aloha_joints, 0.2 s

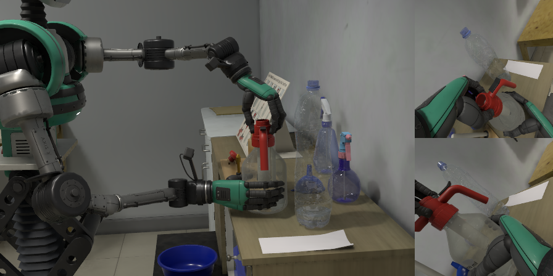R joints 16 18 -48 86 105 52 10, 566 -73 933, 87 49 0, 49 -87 1, 96, tips 15 -15 121, 21 109 121, 4 108 124, -12 107 121, -28 106 101. L joints 89 17 -85 81 65 -61 37, 564 -69 1069, 1 -1 -100, -85 53 -2, 34, tips 20 -26 124, 20 -75 126, 2 -74 126, -12 -66 122, -28 -68 110. Torso joints 339. Base. Camera 363 -1371 1331, 5 98 -21, 100 -6 -5
[1.547, 0.304, -1.485, 1.415, 1.128, -1.070, 0.641, 0.35, 0.020, -0.026, 0.124, 0.020, -0.075, 0.126, 0.002, -0.074, 0.126, -0.012, -0.066, 0.122, -0.028, -0.068, 0.110, 0.271, 0.317, -0.838, 1.499, 1.839, 0.901, 0.171, 1.00, 0.015, -0.015, 0.121, 0.021, 0.109, 0.121, 0.004, 0.108, 0.124, -0.012, 0.107, 0.121, -0.028, 0.106, 0.101, 0.339, 0.000, 0.000, 0.000]

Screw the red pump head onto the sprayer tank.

[1.517, 0.315, -1.454, 1.371, 1.250, -1.024, 0.388, 0.20, 0.019, -0.061, 0.110, 0.020, -0.046, 0.117, 0.005, -0.057, 0.120, -0.013, -0.066, 0.122, -0.028, -0.068, 0.109, 0.280, 0.315, -0.836, 1.489, 1.843, 0.892, 0.175, 0.98, 0.012, -0.001, 0.124, 0.020, 0.096, 0.125, 0.004, 0.101, 0.125, -0.012, 0.100, 0.123, -0.028, 0.105, 0.101, 0.339, 0.000, 0.000, 0.000]
